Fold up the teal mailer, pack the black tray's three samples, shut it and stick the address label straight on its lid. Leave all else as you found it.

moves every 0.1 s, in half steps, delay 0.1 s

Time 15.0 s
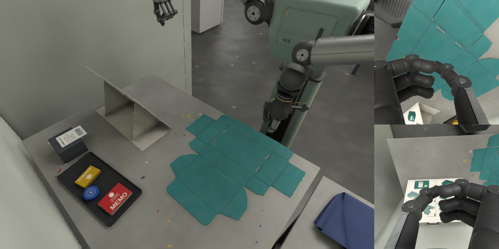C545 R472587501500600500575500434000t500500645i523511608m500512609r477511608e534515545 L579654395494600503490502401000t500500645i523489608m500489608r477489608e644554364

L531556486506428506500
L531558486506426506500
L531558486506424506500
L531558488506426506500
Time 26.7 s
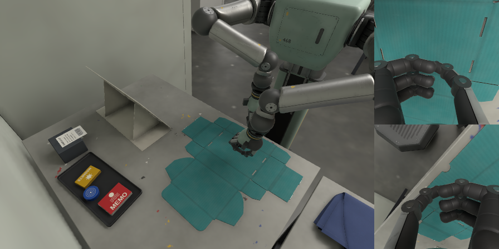C545 R573677434500600500503500400000t500500645i523511608m500512609r477511608e516575466 L555680387494598519572518433000t500500645i523489608m500489608r477489608e628580367

R501514510500514498500 L505524510
R503532516500528500500 L507546516
R503546514500530500500 L505552514
R504550508500524500500 L502540506
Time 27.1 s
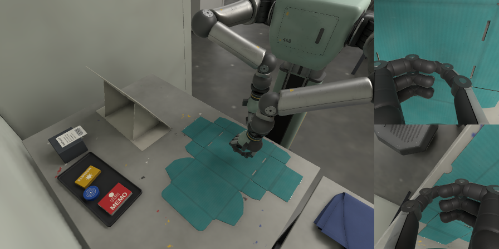C545 R573681435500600500493500400000t500500645i523511608m500512609r477511608e516578467 L556685389494598519572517433000t500500645i523489608m500489608r477489608e628584367

R504542504500514500500 L502530502e490516505
R502530504 L502522502e492510506
R500514502 L502516504
hold
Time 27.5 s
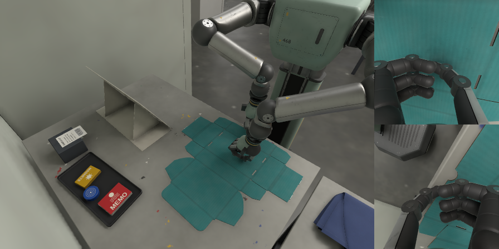C545 R574690436500600500481501402000t500500645i523511608m500512609r477511608e516586466 L556691389493598518572518433000t500497643i523489608m500489608r477489608e627587367

Lt500505503
Rt500500501
R498502498 L500510506t500507505
R493502490 L500512506
R487504479 L500516506t500508505
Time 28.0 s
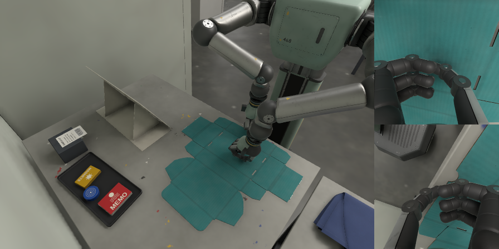C545 R574690436500600500481500402000t500500645i523511608m500512609r477511608e516586466 L557692389493598518572518433000t500496642i523489608m500489608r477489608e627587367

R481504477t500499501 L500520506t500509506
R479504477 L500522506t500510507
R479506483498502502500t500504499 L498522506t500511507
Lt500513508
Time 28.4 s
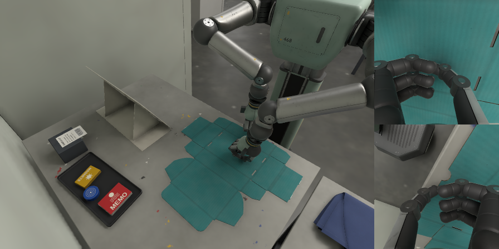C545 R573689433501600501482501402000t500494647i523511608m500512609r477511608e516585466 L556692389492598518572518433000t500494641i523489608m500489608r477489608e627588368

R486506493 Lt500514509
R488504493t500508497 L502520508t500516509
R488504493t500509496 Lt500517510
Rt500510496 L502520508t500518510
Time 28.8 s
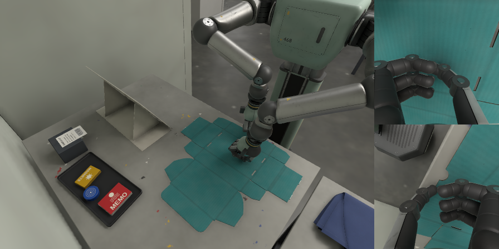C545 R572689432501600501481501402002t500492648i523511608m500512609r477511608e516585467 L556692388492598518572518433000t500493640i523489608m500489608r477489608e627588368

Rt500511495 Lt500519511
Rt500512495 Lt500521511
R490502495t500513494 Lt500522511
R490500495t500514494 Lt500523511
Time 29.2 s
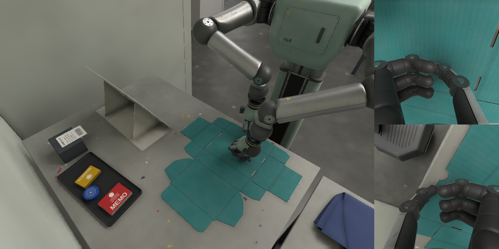C545 R572689432501600501481501402002t500492648i523511608m500512609r477511608e516585467 L556692389492598518572519433000t500494641i523489608m500489608r477489608e627588368

R492494496t500515493 Lt500524511
R494488496t500516492 Lt500525512
R494484494t500517491 Lt500526512
R494482492t500518491 Lt500526511
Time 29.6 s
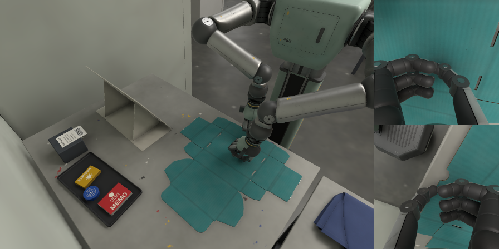C545 R571688433501600501481501402000t500494648i523511608m500512609r477511608e515585467 L556692389491598518571519433000t500495642i523489608m500489608r477489608e627588367

R493480490t500518490e502480498 Lt500526511e490514507
R491478485t500519490 Lt500526510
R489478483t500519489 Lt500527510
R487474481t500520488
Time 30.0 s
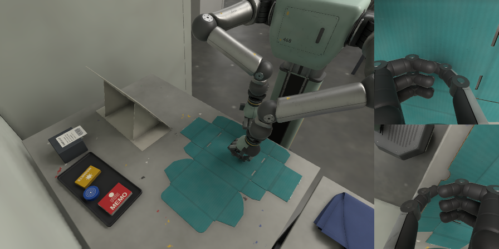C545 R571684432501600501481501402000t500496647i523511608m500512609r477511608e515582467 L555691389491598518571519433000t500496643i523489608m500489608r477489608e627588367

R485472479t500521488 Lt500528510
R481472475t500521487 Lt500528510
R481474477498498502500t500521487 Lt500528510
R494480502498490502500 Lt500528510
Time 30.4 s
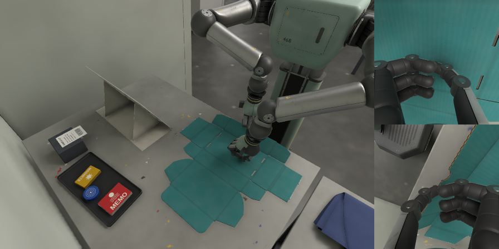C545 R569679431501600501481501402000t500498646i523511608m500512609r477511608e515578468 L555691389491598518571519433000t500498643i523489608m500489608r477489608e627588368

R506494528498480502500t500519488
R512520541498478500500
R506542536500478500500t500501500e494522506 Lt500529510
R498554528500478500500t500490507e498528502
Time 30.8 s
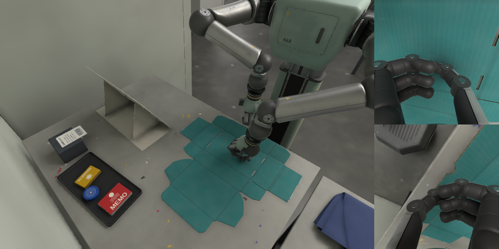C545 R570681436500600500494500400000t500516635i523511608m500512609r477511608e513578470 L555691389491598519571519433000t500498643i523489608m500489608r477489608e627588367

R489552517500476500500t500488508
R472538504500470500500t500487508
R458518492500466500500t500494504
R464492492500464500500t500493504
